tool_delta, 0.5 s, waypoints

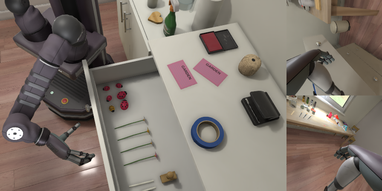R -705 760 454, 0 100 0, -54 0 -84, 114, tips 15 -24 137, 21 109 141, 4 109 141, -13 110 136, -28 111 118. L -201 904 269, 69 55 47, -39 -26 88, 114, tips 15 24 137, 21 -109 141, 4 -109 140, -13 -110 136, -28 -111 118. Camera 1751, 4 88 47, 100 -4 0

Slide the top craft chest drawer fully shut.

R500500500500500500500 L499501501500500500500
